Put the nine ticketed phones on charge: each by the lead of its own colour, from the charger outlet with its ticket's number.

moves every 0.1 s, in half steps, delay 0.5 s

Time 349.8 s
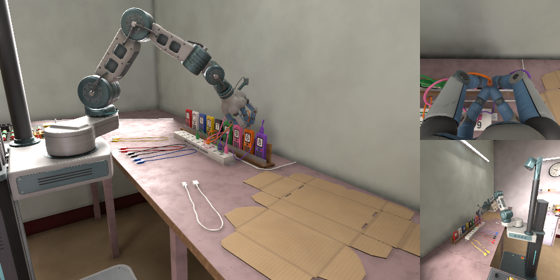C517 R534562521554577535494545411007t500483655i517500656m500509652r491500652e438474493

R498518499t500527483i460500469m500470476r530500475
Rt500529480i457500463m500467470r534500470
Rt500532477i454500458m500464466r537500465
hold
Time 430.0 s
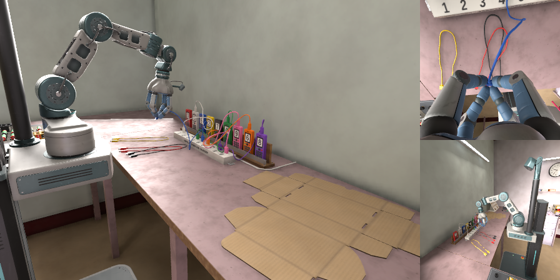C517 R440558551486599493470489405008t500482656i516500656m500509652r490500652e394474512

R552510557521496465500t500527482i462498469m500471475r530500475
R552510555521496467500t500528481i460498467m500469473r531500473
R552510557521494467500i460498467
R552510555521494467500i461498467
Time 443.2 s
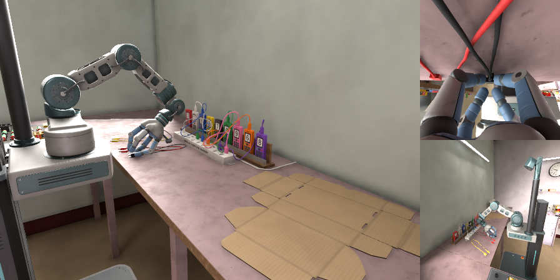C517 R417593524437564456503446416021t500478657i522500656m500518656r482500656e416499525

R500494500501500496500t500525485i465500477m500467476r533500476
R498480499504500493500t500528483i461500472m500467474r533500474
R502464499508500488500t500522488i469500480m500478484r522500484
R511454499513500483500t500516492i477500487m500485491r515500491
R526456497517500478500t500512495i483500491m500491495r509500495e459450463
R540462498519500472500e461458463
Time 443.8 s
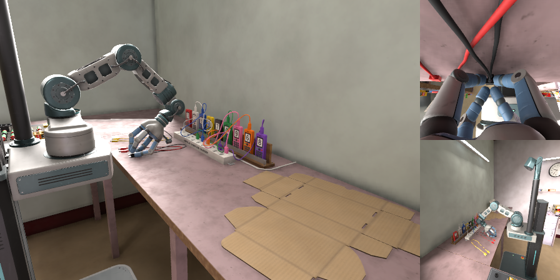C517 R417593524437565456503446416012t500479656i520500655m500510652r490500652e416499525

R552468499519500470500t500513494m500490494r510500494e467462465
R558472501520500468500t500515493i480499489m500487492r513500492e471464466
R561476500522502467500t500513494i482499491m500490494r510500494e472470460
R561478500522500467500t500515493i480499489m500487492r513500492e472470462
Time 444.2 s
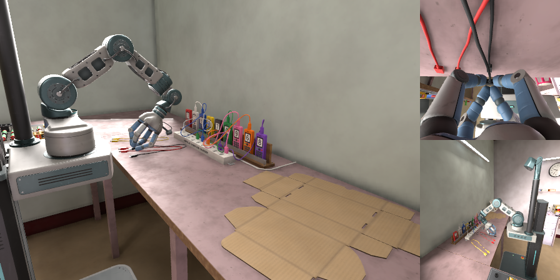C517 R418586524445574462498453412010t500479656i519500655m500509652r491500652e410491521

R561476500522500469500t500513494i482499491m500490494r510500494e472472462
R561478500522500469500i482499490
R561480500522500467500i481499490
R561484500521502467500t500514493i479499488m500487492r513500492
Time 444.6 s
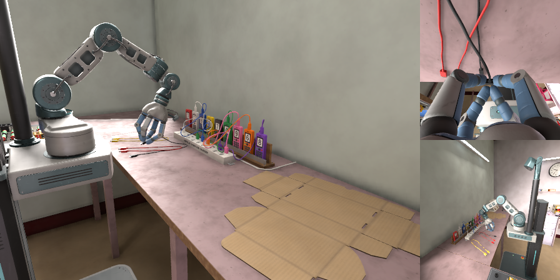C517 R430580525463589474488468406011t500479656i519500655m500509652r491500652e403483513

R561492500521502467500t500518490i474499484m500483488r517500488
R561500500522500467500t500521489i470499481m500479485r521500485
R563506500522500467500t500523486i466499477m500475481r525500481
R562510502522500467500t500526483i463499472m500472477r528500477
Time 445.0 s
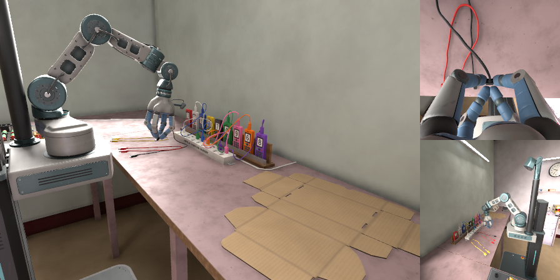C517 R444575525485598490483487402011t500479656i520500656m500510652r491500652e398477505

R562512502522500467500t500529481i460499468m500469473r531500473e507494485
R563514500522500467500t500528482i460499468e517496491
R565514501522500467500i460499468e525494495
R565514501522502467500i460499468
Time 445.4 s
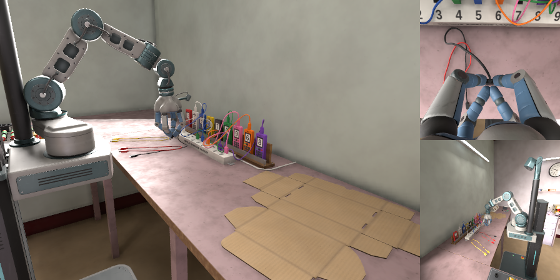C517 R458574525509599506482507402010t500480656i519500655m500509652r491500652e394474499

R562514502520502468500
R556514502519500472500e540514493
R543512503515500477500e537510496
R529508500511500484500e528508496
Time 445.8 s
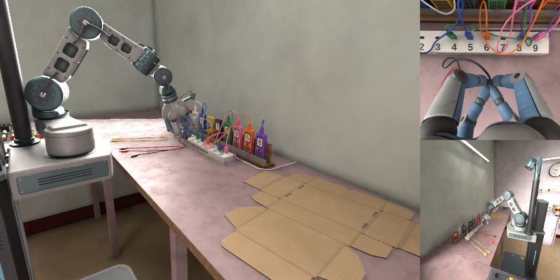C517 R472577526531593521486527405009t500480655i519500655m500508651r492500651e396473496

R512504502t500526484i462499471m500472477r528500477
Rt500521488i469499478m500478483r522500483
Rt500515492i476498485m500485490r515500490
Rt500511495i482498490m500491494r509500494
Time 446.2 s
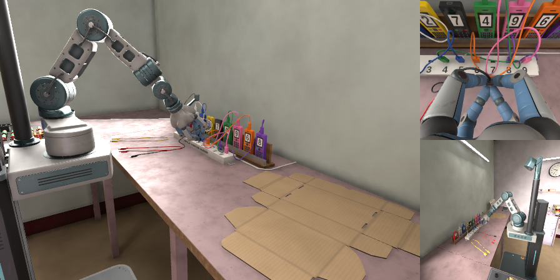C517 R485579527550580533492543410009t500480655i519500655m500508651r492500651e403475494

Ri482498490
Ri482498490
R506502502497500503500t500515493i479498488m500487492r513500492
R514504508492500512500i478498487
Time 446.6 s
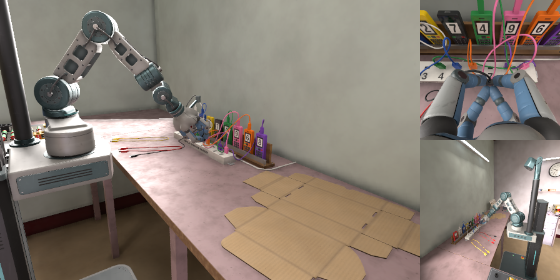C517 R488579527554576536495546411009t500480655i519500655m500509651r491500651e406476494

R523506515485498521500i478498487m500486491r514500491
R529508521479498527500t500517491i475498485m500484489r516500489
R533508522476498530500t500515492i478498487m500486491r514500491
R535508523476498530500t500519490i473498483m500481487r518500487
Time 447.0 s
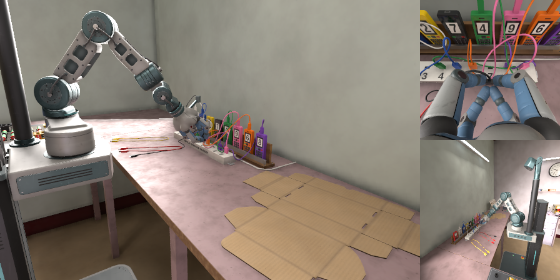C517 R488579527554576536494546411011t500479656i519500655m500509652r490500652e406476494

R528512519480498523500t500516492i478500487m500486491r514500491
R516516511490498512500
R508514507
R511508505504500495500
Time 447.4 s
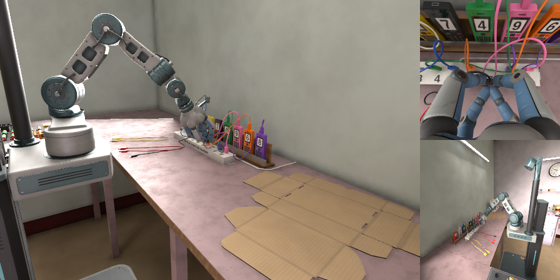C517 R492581530540588527489533406011t500479656i519500655m500509652r491500652e412477499

R511504505507500490500
R508504502512500483500
R502504499518500476500
R497506497521500471500e473506471
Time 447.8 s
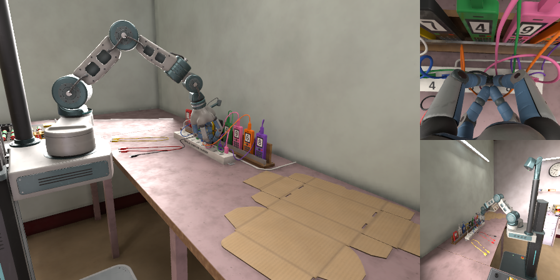C517 R497584533527595517487521403011t500479656i519500655m500509652r491500652e422481506

R493504494521498471500
R493504494518498474500t500517491i475500485m500484489r516500489
R499504498512500483500m500484490r516500490
R500502500507500492500t500516492i478500487m500486491r514500491
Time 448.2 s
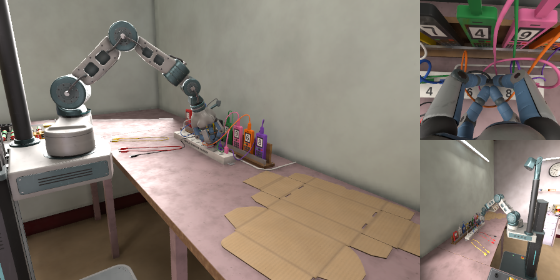C517 R499585535536591523489528405011t500479656i519500655m500509652r491500652e422482505

hold
R499500498500500500500
hold
R500502500
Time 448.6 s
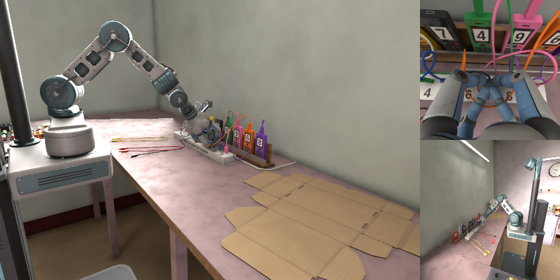C517 R499586534552578535497543410011t500479656i519500655m500509652r491500652e417483500

R500504500
R502508501
R500514500
R500516500t500517491i475500485m500484489r516500489
R498516499t500521488i470500480m500479485r521500485
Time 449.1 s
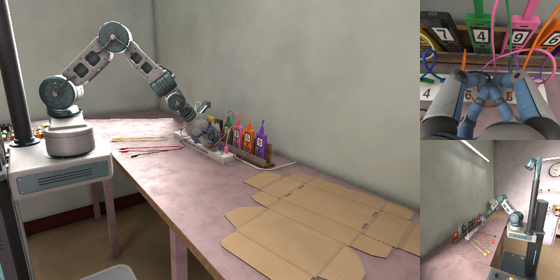C517 R498586534554576536498544410011t500479656i519500655m500509652r491500652e417483499

R498514499t500524486i465500476m500474481r526500481
Rt500528483i461500471m500471476r530500476
Rt500530480i458500465m500467471r533500471
Rt500533477i455500460m500464466r536500466
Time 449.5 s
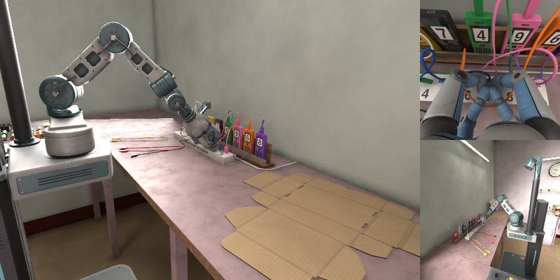C517 R499587534554576536498544410011t500479656i519500655m500509652r491500652e418484499

hold
R496516499
R497522497
R497526497
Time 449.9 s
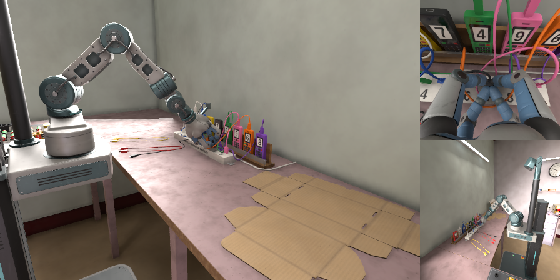C517 R499587534555575537498545411009t500480655i519500655m500508651r491500651e418484499

R499524498
R500520500
hold
hold
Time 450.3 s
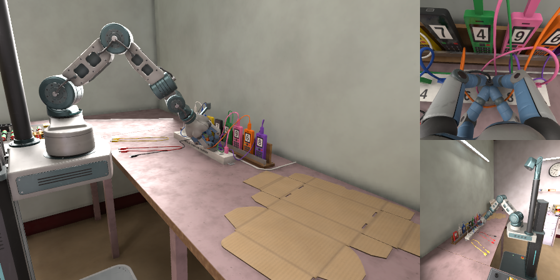C517 R499588534555575537498545411009t500480655i518500655m500508651r492500651e418484499

hold
R498522499
hold
hold
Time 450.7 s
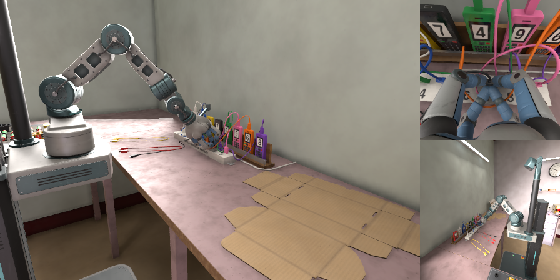C517 R499588534555575537499545411008t500480655i518500655m500507651r492500651e419485499

R498526499
R498528499
hold
R498528499
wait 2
R498520501
R498512501
R498502501
R498496501
R499494502
hold
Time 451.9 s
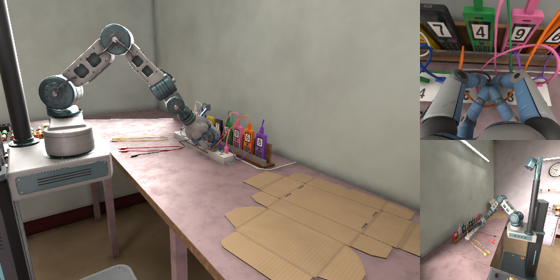C517 R499589534555575537499545411008t500480655i518500655m500507650r492500651e419485499

hold
R498500499t500530481i458500466m500468472r532500471
R498504499t500517491i474500484m500485489r516500488
Rt500501500i498500499m500508503r492500503
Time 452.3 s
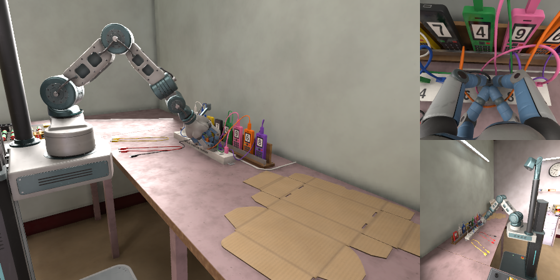C517 R499588534554576536498544410008t500480655i518500655m500507651r492500651e418484499

R496504499t500495502i507500502m500518506r483500506
R493502496t500495502i507500502m500521507r482500506
R486500490t500495502i507500502m500523508r480500507
R476496482i505500502m500523508r480500507
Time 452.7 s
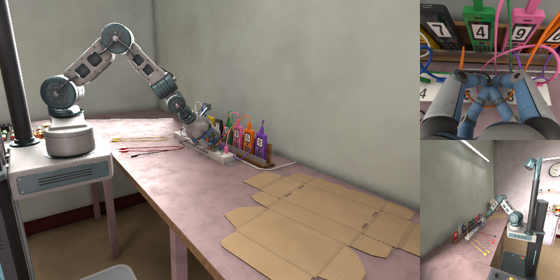C517 R499588534554576536498544410008t500480655i518500655m500508651r492500651e418484499

R464488474i502500501m500522507r481500506
R453474467500500506500t500500499i499500500m500521507r481500506
R447462461497500510500t500501500m500516505
R445448460491500516500
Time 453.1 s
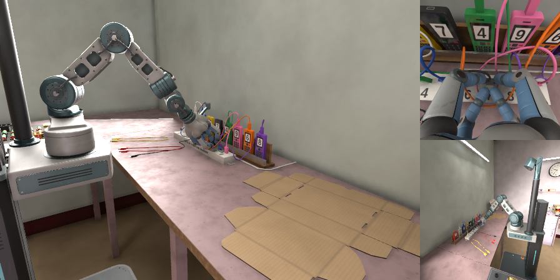C517 R498587534554576536498544410020t500475657i524500657m500514653r484500653e418484499

R443440462487500523500t500501500m500503501r497500501
R444436462483502528500m500499500r501500500
R446434463480502532500m500497499r503500499
R449436468478500531500m500496499r505500499
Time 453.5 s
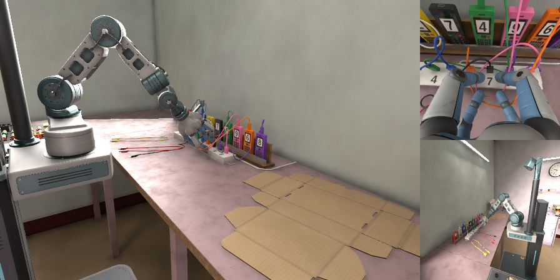C517 R490583528552577536497544410040t500474658i527500658m500533659r468500659e412479496

R455440470481500528500m500496499r505500499
R467456478485500521500m500496499r505500499
R479472485490500514500m500494498r505500498
R491488495495500509500m500495498
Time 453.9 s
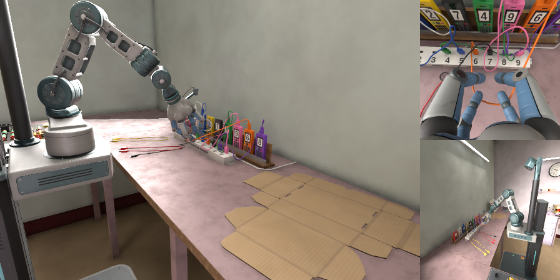C517 R478570520539588528490534406041t500475658i526500658m500535660r465500660e399469493

R499496498
Rm500498499
Rr501500500
hold
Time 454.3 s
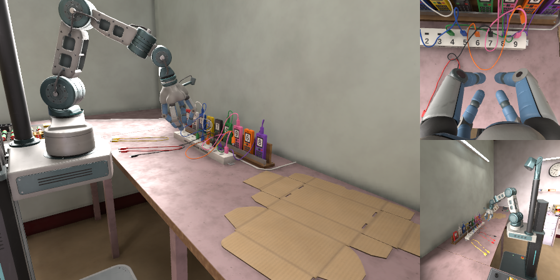C517 R469559514524596517486520403036t500475657i526500658m500530659r471500659e390465494

hold
hold
hold
R499500502500498500500
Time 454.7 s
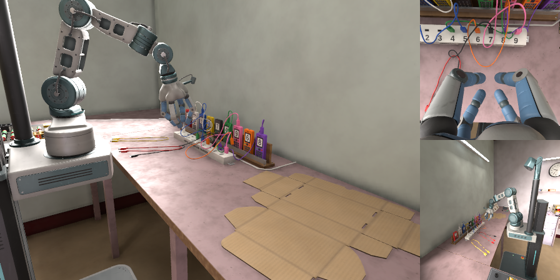C517 R468558514521597515485519403032t500475657i526500658m500526657r474500657e390464495

R500500508498496499500
R498502514498490499500
R496502520498486501500
R496504526497480503500
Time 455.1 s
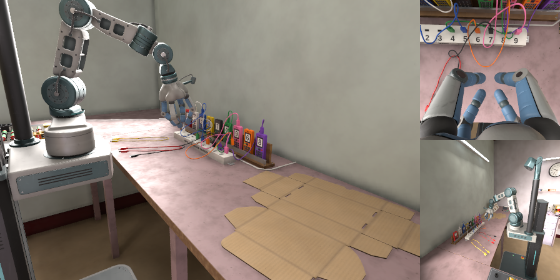C517 R468558514521597515485519403032t500475657i526500658m500526657r474500658e390465495

R497504532497476503500
R495506538498472501500e516496515
R492506541497466503500e518494518
R491508543497462503500e522498517
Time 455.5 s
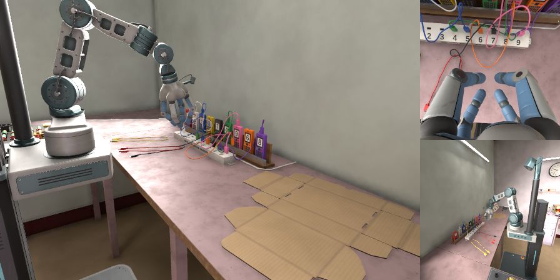C517 R468559516520597516490518402032t500475657i526500658m500526657r474500658e390465495

R490506547497458503500e524498518
R487506550495454503500
R487508550494450505500
R482508551496446505500e530500517
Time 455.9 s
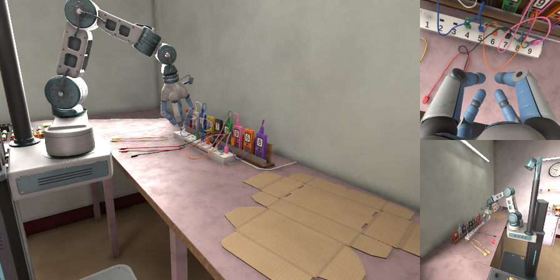C517 R467559523516597516508515402032t500475657i526500658m500526657r474500658e393465497

R481508549496444505500e531496516
R480508544496440505500e531498514
R477508543498438506500e532500512
R474506538498436506500e534498512
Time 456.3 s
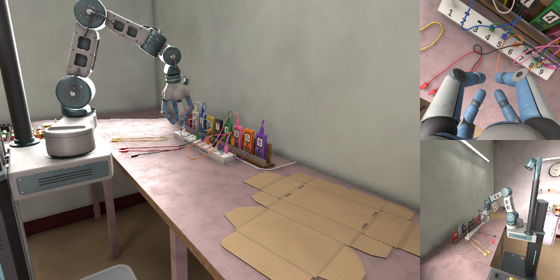C517 R464561533508598517539512409032t500475657i526500658m500526657r474500658e397464501

R473506534498432506500e534498510
R473506527500430506500e536500507
R471506520502430509500e537500503
R471504514502428509500e537500501
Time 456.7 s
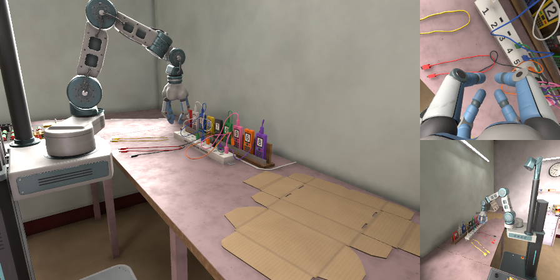C517 R460563543498599514573512433032t500475657i526500658m500526657r474500658e404464505

R468504509502428509500e536500498
R468504503502426509500e535500496
R467502498503424511500e533500495
R466502496505422512500e533502495
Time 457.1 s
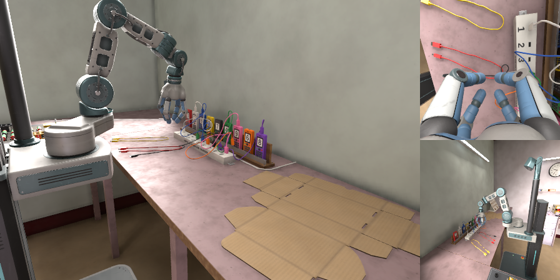C517 R453564550487599509596515477032t500475657i526500658m500526657r474500658e411464507

R465504500511418514500e533502495
R463504504514414515500e532504497
R460504509518410516500e532506499
R455504511520408517500e531506501
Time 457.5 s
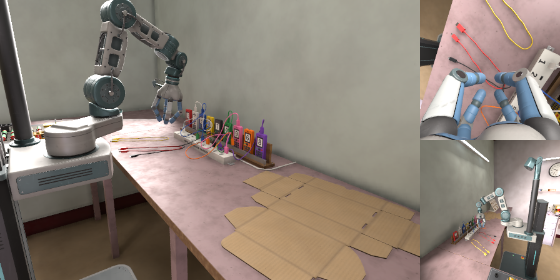C517 R446565551478598500593521530032t500475657i526500658m500526657r474500658e418464506

R453504511524408518500e529508502
R450504506525410520500e524508503
R448502501523414520500e518510503
R447502495523418520500e516510503
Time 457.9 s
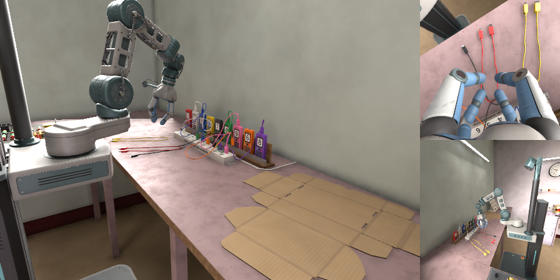C517 R439566551471595492556523579032t500475657i526500658m500526657r474500658e425464506

R447502490523422521500e512510502
R450502487521428521500e510508501
R451502483519434520500e508508502
R456500480518438518500e504508499
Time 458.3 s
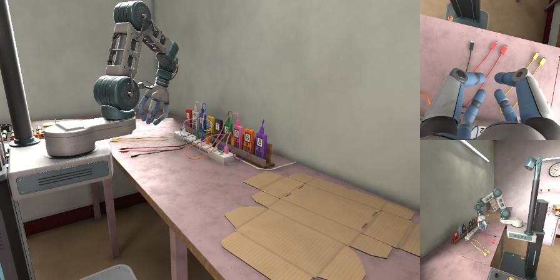C517 R428566553466593487491511599032t500475657i526500658m500526657r474500658e430466506

R460500480516444517500e502508499
R462500480514450517500e501508498
R466500481512458514500e501508498
R472500483511464514500
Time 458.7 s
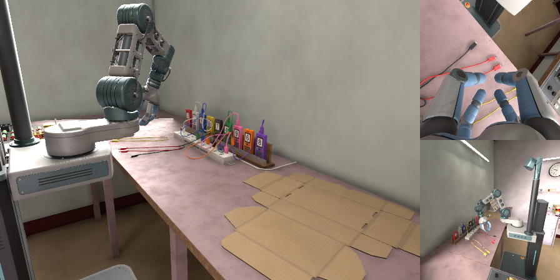C517 R417567550462591481439491579032t500475657i526500658m500526657r474500658e433468506

R476500482509470511500
R481502486506476508500
R486500490504482507500
R491500495503490505500
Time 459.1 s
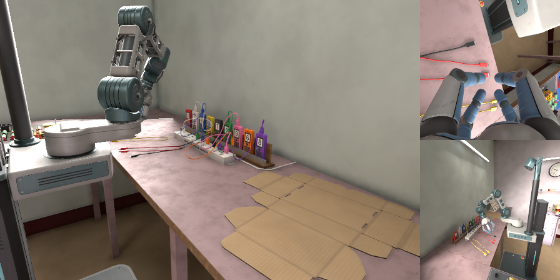C517 R408567546460588475415475547032t500475657i526500658m500526657r474500658e433469506

R497500497501496502500
hold
hold
R500502500
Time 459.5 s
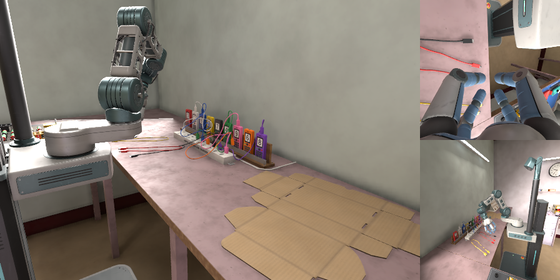C517 R403567542459587472410466526032t500475657i526500658m500526657r474500658e432470505

R499514502
R499528502
R500534500
R500532500501500498500
R500520500
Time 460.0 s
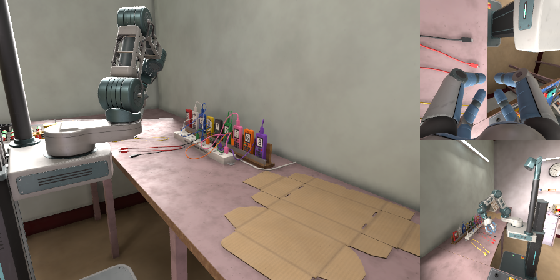C517 R403567542459586471409464523032t500475657i526500658m500526657r474500658e432470506

hold
hold
hold
R506506493497500503500
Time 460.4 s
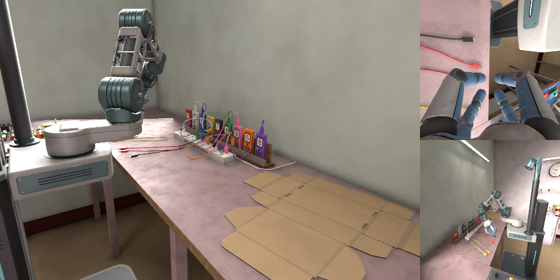C517 R403572542459586471410464523032t500475657i526500658m500526657r474500658e432472508

R513514483496500507500
R525526472492502514500
R534534462488502519500
R540540456485502523500
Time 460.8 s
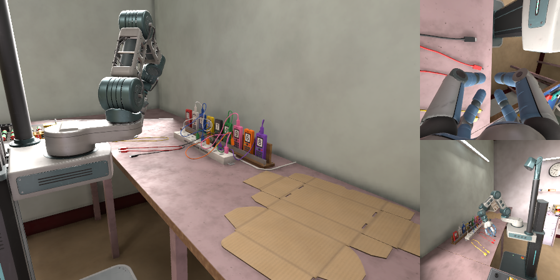C517 R403574542459587471409465523032t500475657i526500658m500526657r474500658e432472509

R541544454485500523500
R540544456485500521500
R535542458486502519500
R526536470490502514500
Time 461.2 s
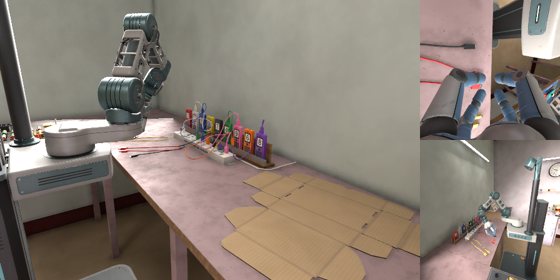C517 R406578538453582468412460525032t500475657i526500658m500526657r474500658e436475510

R516528482494500507500
R506522493
R501518498500500500500
R500514500
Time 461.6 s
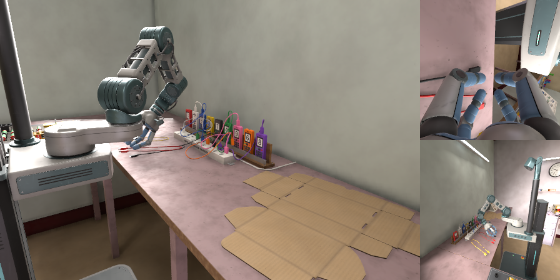C517 R414587528440569460420449531032t500475657i526500658m500526657r474500658e448485515

R500510500
R499510502t500497501r497500501
hold
Rt500495502r495500502
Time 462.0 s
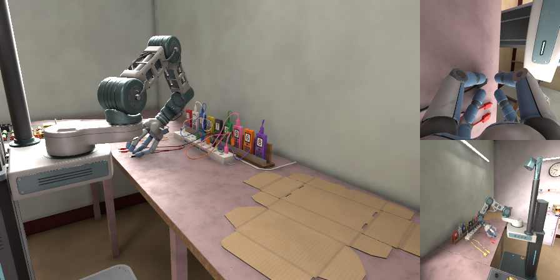C517 R417593524437564457423446533032t500475657i526500658m500526657r475500657e454492517

Rt500494503r494500503
Rt500501502i494500500m500494500r501500502
Rt500498501i498500499m500498499r498500501
Rt500501500i494500498m500495498r502500499
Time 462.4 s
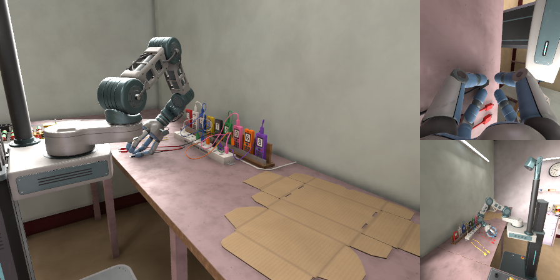C517 R417593524437564457423446533028t500478656i526500658m500526657r478500656e455493518

Rt500499500
Rt500500501i495500499m500496499r502500500
Rt500500501
hold
R498502501
R498498501
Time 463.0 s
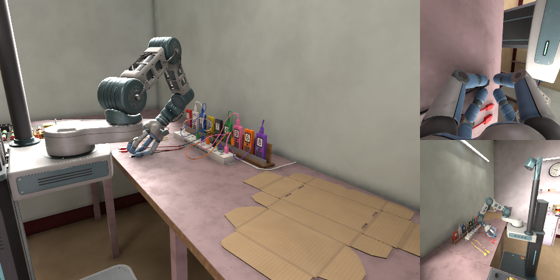C517 R417594524437565457423446533022t500480656i522500657m500522656r480500655e455493518

R498494501
R498484501t500501500m500499500r503500499
R495478503500504500500t500502499i499500500
R489480509500514500500
R480488517499524502500m500499500
R474496525499532502500
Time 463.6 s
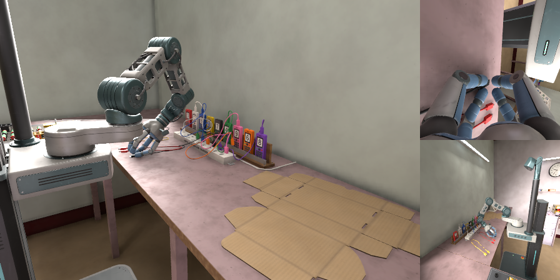C517 R417594525437565458423446534019t500480657i518500656m500519656r480500656e455493518

R469500528500536500500
R468502530500538500500e502496486
R469502528500538500500
R471502527502536501500
